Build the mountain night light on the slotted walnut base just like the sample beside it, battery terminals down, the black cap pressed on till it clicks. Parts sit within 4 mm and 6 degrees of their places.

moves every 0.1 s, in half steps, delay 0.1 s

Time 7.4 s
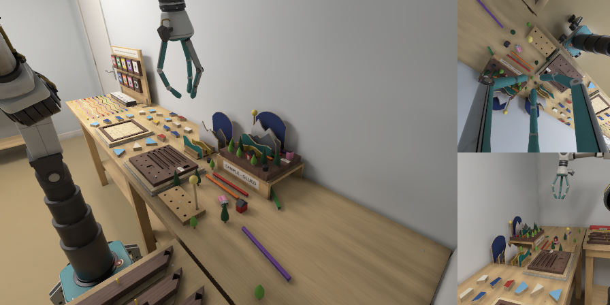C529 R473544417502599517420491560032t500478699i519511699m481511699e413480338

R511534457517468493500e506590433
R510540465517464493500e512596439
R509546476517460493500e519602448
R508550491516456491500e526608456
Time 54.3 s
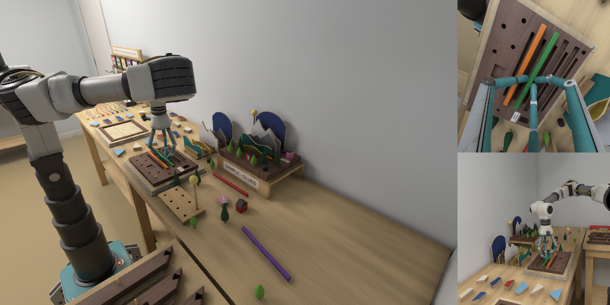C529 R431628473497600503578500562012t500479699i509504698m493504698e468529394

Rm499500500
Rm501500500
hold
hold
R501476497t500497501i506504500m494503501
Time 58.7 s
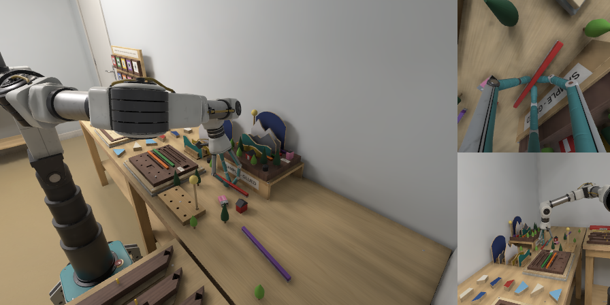C529 R501636436520598496571488569015t500486700i511507700m488508700e460536359

Rt500504499i496497498m503497499
Rt500511496i490493495m511493496
Rt500517493i484489491m518489492
R496484501t500519493i483487491m517489492
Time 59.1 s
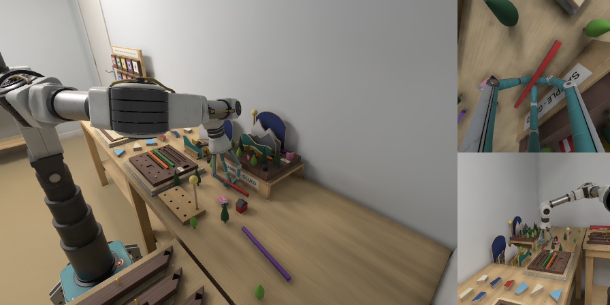C529 R501636436520598496571488569010t500486700i507506699m491506699e460536359

R493462504i487486492m512489494
R474438517500502500500t500516494i488485493m511488494
R442428537499502503500i488484493
R411426557497502503500
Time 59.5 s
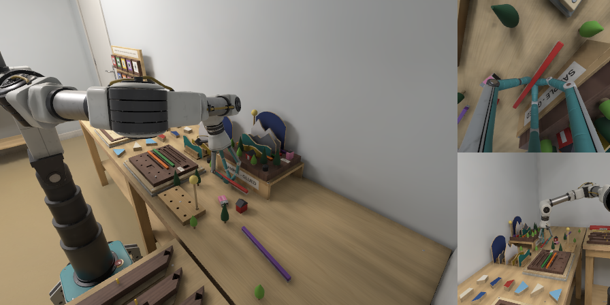C529 R500632437520598496571488569006t500488699i504506698m494506697e459535358

R387430575495502504500e519462553
R373440584495504506500t500517494i490484493m510488495
R364454589495504506500
R361472590495504506500
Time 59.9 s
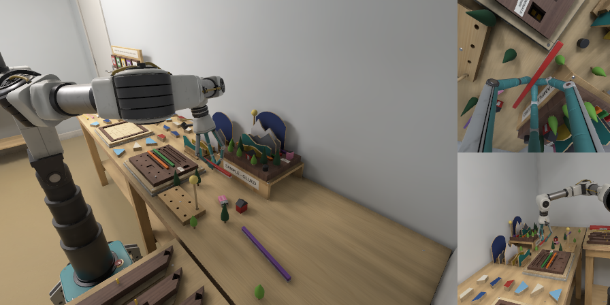C529 R484620448518598494573490568005t500487699i504505698m494505697e462529366

R361486590495502506500i490483494m509488495
R359496591494502508500e522478623
R359504592496502508500e516482631
R364508589495504506500i491483493m508488495e509486636
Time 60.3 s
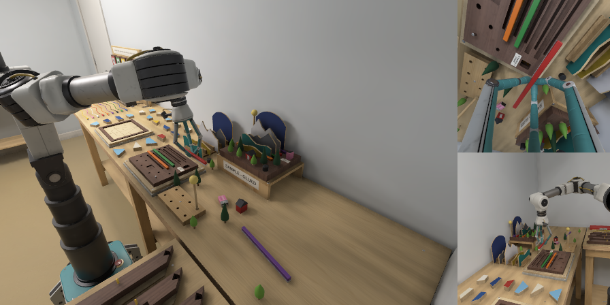C529 R460617462515598491574495567005t500486699i504505698m494505698e466524385

R371510584495504506500e502494632
R395516567
R426528546499502504500t500519493i493483493m507488495
R457530524
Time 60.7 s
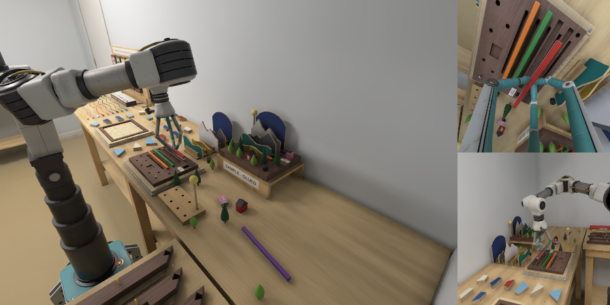C529 R439619476512598488576499566005t500486699i504504698m494504698e467522409

R482520510501500502500
hold
Ri493483494m506488496
hold
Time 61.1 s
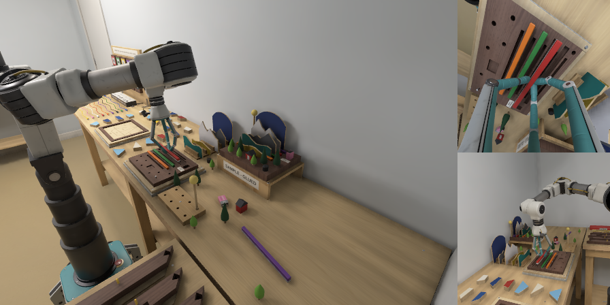C529 R434623480511599487576500565005t500486699i504504698m494504697e467524415

hold
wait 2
Rm505487496
hold
hold
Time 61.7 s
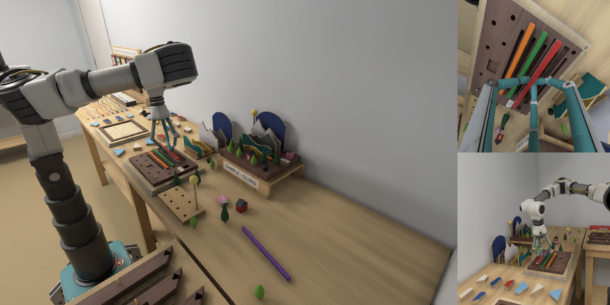C529 R434623479511599488576500565005t500486699i504504698m494504697e467524415

R496496499503500503500
R496494499511498507500
R497496497513496508500
R497502497
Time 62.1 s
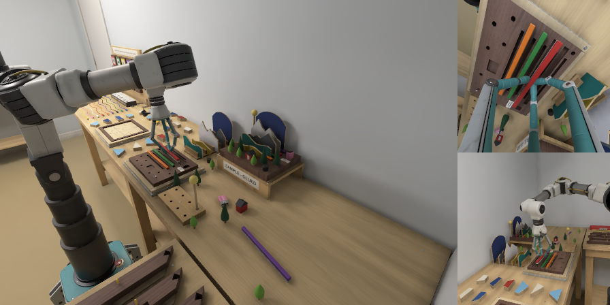C529 R433623480509599489575500566005t500486699i504504698m494504697e467525413

R497506499t500520493i494484495m505487496
R496510501501500502500
R496510501
R496508501
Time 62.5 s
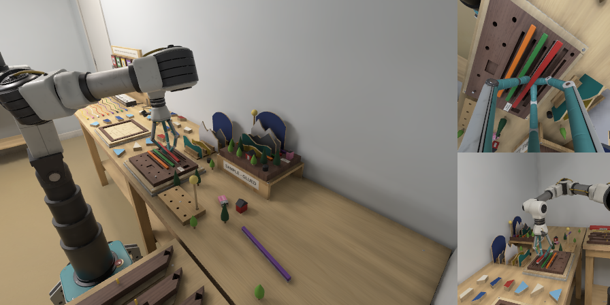C529 R433624480507600494574499567005t500486699i504504698m494504698e468526409

R498506501
R501506502
R503506501499500498500
R503506497497500497500
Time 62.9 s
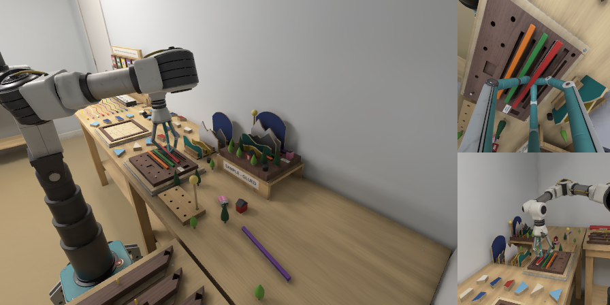C529 R433626480506600494575500567005t500486699i504504698m494504698e468527409

R501504496494500495500
R497506497494500494500
R496508501494500494500
R494508502494500494500
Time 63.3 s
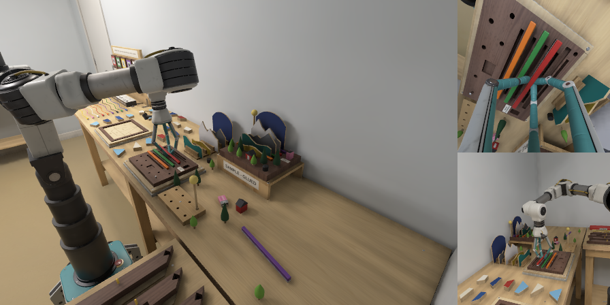C529 R434627479508599492575500567005t500486699i504504698m494504698e468527411

R495506504494500495500
R494506502
R496508501497500499500
R497498499500500500500
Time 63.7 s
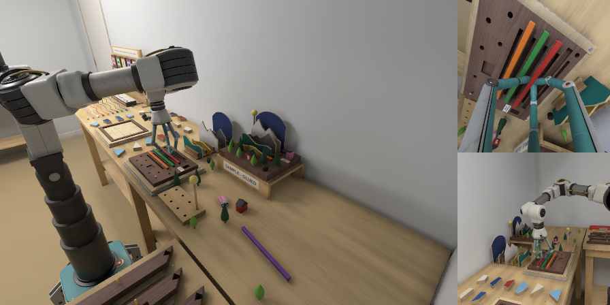C529 R434628480511599489575499567005t500485699i504504698m494503698e467527415

Rt500521492m504487496
hold
hold
hold
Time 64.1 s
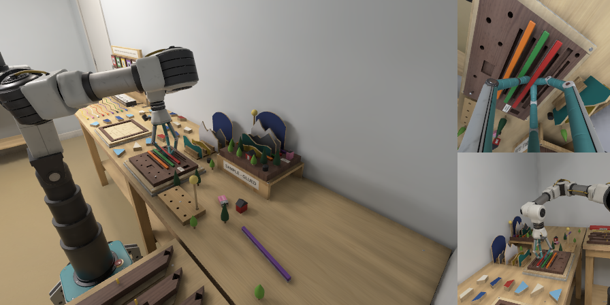C529 R434628480511599489575500567005t500485699i504504698m494503698e467527415

hold
Rt500511497i497492498m502494499
R496498501497500499500t500501500i500500501m500500501
Rt500499500i501500500m499500500
Rt500499500i502501500m499500500
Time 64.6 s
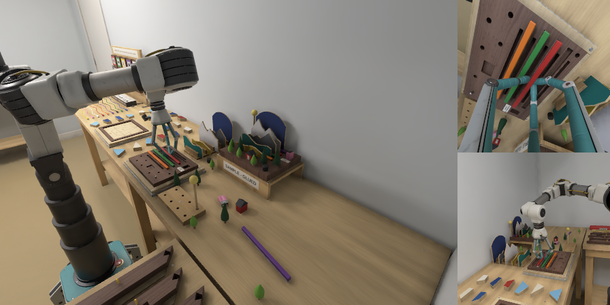C529 R434628479511599488575500567007t500485700i504504698m493504698e467527415

Rt500499499m498501499
Rt500498499i503501500m497501499
Rt500497499i504502500m497501499
Ri505502500m498501500
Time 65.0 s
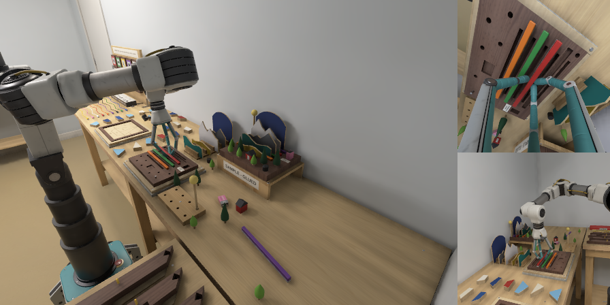C529 R434628480511599488575500567010t500482699i505505698m491505698e467527416

hold
Rt500498501i504501501
hold
hold
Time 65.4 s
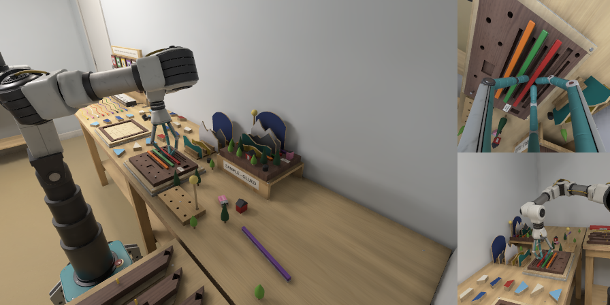C529 R434628480511599488575500567015t500481699i508506697m489506697e467527416

R499476496502502499500t500494501i511505502m495503501
R505454488502508499500t500493501i514506503m494504502
R524438463506528498500t500493501i510504502m494504502
R545434436507550496500t500501500i501501500
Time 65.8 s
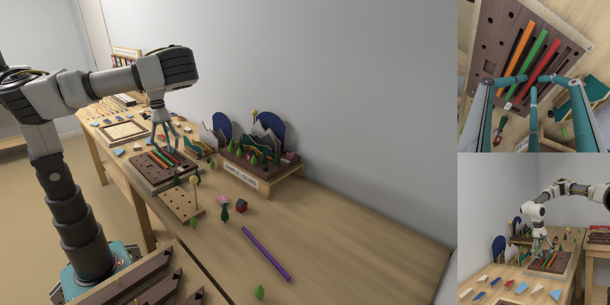C529 R434625479511599488575499566028t500476700i518510699m486508698e467526414

R567434408509570495500t500505499i497499499m498501500
R577434390511582494500e488488330
R582436382511588494500t500503500i499499500e476496325
R584436379511592494500
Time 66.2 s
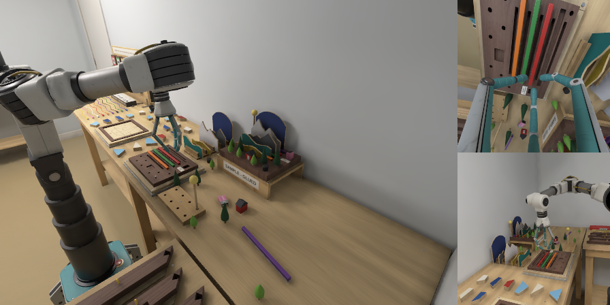C529 R444614466510599490593495536030t500478699i519511699m482510699e467523392

R584444379509594495500
R587452376509596495500
R589464376506598494500
R590474373506598494500
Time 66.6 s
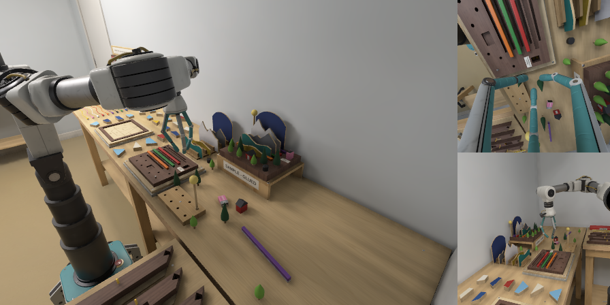C529 R459605446507599492598492482029t500479700i519510699m482511699e461525364

R590486373507598496500
R591492371507600496500
R591496369507600496500
R591498371507600496500
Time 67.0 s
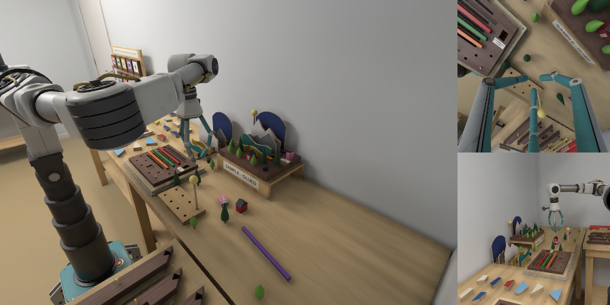C529 R475602424504600494571492430029t500479700i519510699m482511699e450534343

R589504371507598496500
R589512371506598498500
R588526374506598498500e456534461
R587540376504596499500e466530473
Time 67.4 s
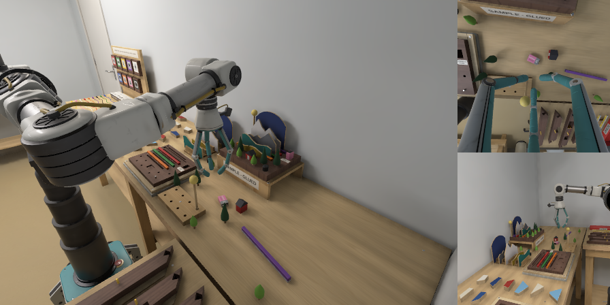C529 R491603402502600496521496402029t500479700i519510699m482511699e440542331

R584554381504592499500e475528481
R583564384504590499500
R580572387504588499500
R578576387502586499500
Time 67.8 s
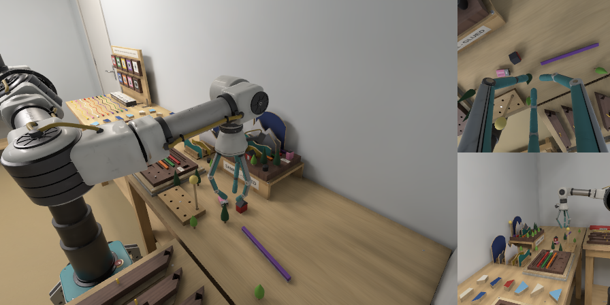C529 R506611382500600499466499406029t500479700i519510699m482511699e436546327

R571572394502580499500
R565564406500572500500
R547556429499554498500
R532546454499536498500
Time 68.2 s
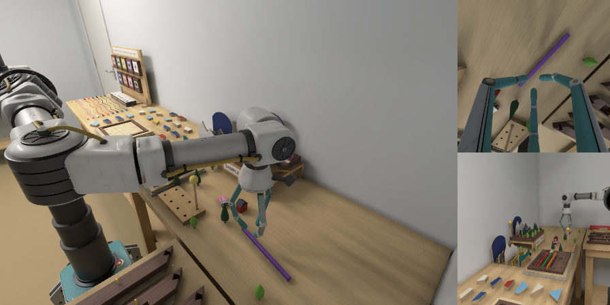C529 R519624364499600501426500433029t500479700i519510699m482511699e437546328

R514530477499518498500
hold
hold
hold
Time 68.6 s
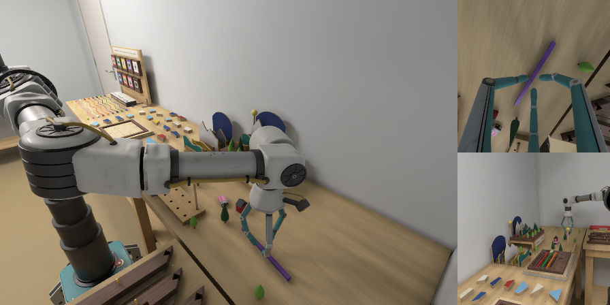C529 R524631358499600501416500446029t500479700i519510699m482511699e439545330

hold
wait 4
R494496502
hold
hold
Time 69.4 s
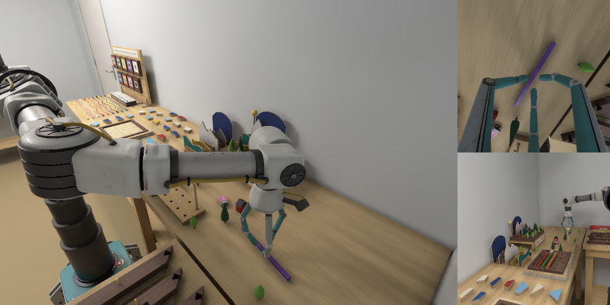C529 R524631358499600501416500446029t500479700i519510699m482511699e439545330

hold
R496508501
R496518501
R497528503
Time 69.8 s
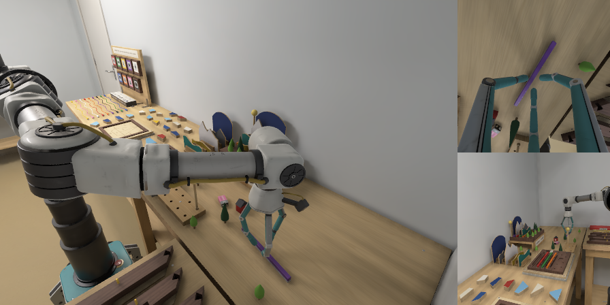C529 R523631358499600501416500446029t500479700i519510699m482511699e439545330

R497526503
R497518503
hold
hold
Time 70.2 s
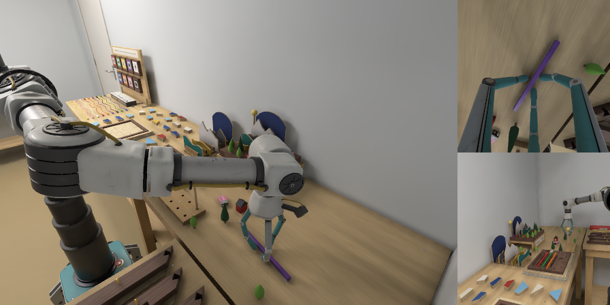C529 R524636358499600501416500446029t500479700i519510699m482511699e440545331

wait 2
Rt500505500i496498500m504498500
hold
Rt500505500i496498500m504498500
Rt500505500i496498500m504498500
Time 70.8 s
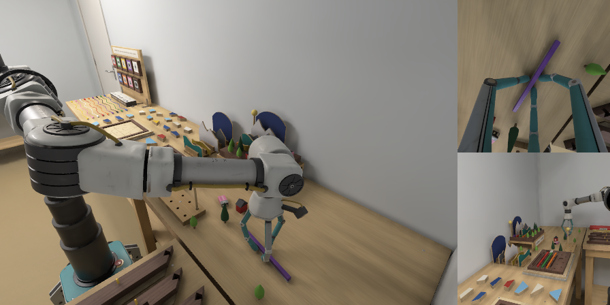C529 R524636358499600501416500446022t500483700i516509699m485509699e440545331

Rt500505500i496498500m504498500
Rt500501500i496498500m504497500
Ri496497500m499499500
Rt500507497i494495497m506495497
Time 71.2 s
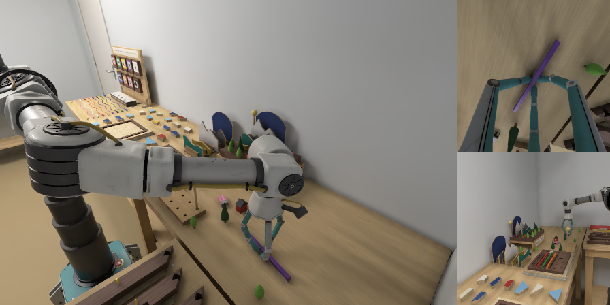C529 R524636358499600501416500446015t500486700i512508700m488508700e440545331

Rt500515495i487492494m514491494
Rt500519493i482489491m520488491
R494484502i486488493m515488493
R494460502i486488493m514488493
